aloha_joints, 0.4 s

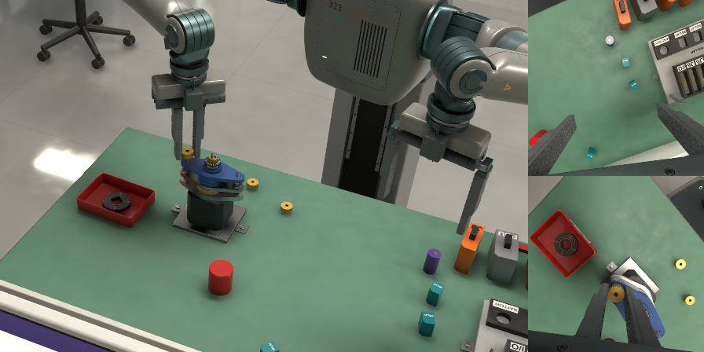R joints 108 28 -98 101 -75 87 -161, 591 -104 156, 0 0 -100, -79 62 0, 25. L joints 119 54 -98 96 108 -103 42, 582 371 265, 0 0 -100, 0 100 0, 128. Torso joints 614. Camera 1545 633 1051, -68 -40 -62, -56 83 8
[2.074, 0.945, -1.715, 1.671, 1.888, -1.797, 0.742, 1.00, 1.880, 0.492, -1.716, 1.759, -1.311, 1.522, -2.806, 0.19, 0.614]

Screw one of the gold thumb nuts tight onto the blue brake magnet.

[2.074, 0.946, -1.715, 1.671, 1.888, -1.797, 0.742, 1.00, 1.873, 0.491, -1.718, 1.762, -1.316, 1.518, -2.803, 0.13, 0.614]
